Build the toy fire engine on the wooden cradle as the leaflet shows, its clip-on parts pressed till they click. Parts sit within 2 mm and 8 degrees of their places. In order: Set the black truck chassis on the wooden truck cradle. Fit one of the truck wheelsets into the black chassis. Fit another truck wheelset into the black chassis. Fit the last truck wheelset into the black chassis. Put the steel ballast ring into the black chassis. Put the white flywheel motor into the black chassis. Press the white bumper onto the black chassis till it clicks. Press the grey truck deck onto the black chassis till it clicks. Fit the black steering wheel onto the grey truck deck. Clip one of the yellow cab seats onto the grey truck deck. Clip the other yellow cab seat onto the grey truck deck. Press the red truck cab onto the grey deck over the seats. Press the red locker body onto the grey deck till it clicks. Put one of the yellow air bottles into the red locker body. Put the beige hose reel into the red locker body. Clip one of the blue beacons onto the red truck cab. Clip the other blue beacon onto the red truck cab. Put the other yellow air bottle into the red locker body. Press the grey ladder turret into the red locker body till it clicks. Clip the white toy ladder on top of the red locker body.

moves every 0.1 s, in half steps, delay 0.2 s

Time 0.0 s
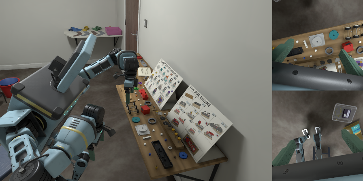C531 R461674403501600500481500402110e427632335 L496652485500600500518500598110e472613555

hold
B503502502
B509507506
B518514512
B527522517
B535527521
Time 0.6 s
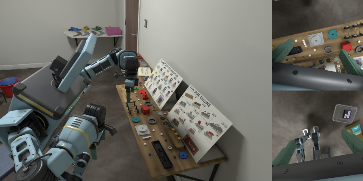C531 R466674407501600501483501401110e434632338 L499651489501600501516499599110e475613559

B539531525
B541533527
B542534527
B541533526
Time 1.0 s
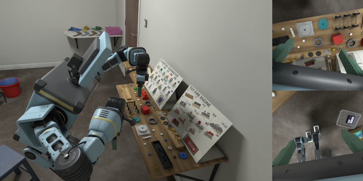C531 R489674425500600500490501400110e462632353 L517652509500600500509500600110e486613577

B537530524
B532525521
B525519516
B516513511
